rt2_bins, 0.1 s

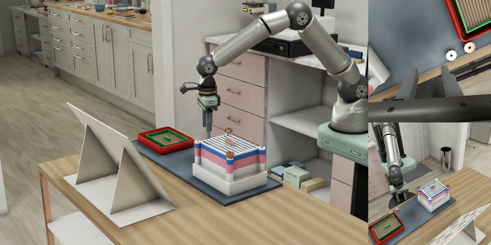R 575 -212 120, 0 -1 -100, -36 -93 1, 38. Base. Camera 1654 1273 771, -52 -79 -33, -83 56 -2

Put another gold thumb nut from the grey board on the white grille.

0 122 116 114 128 130 148 167 128 128 128
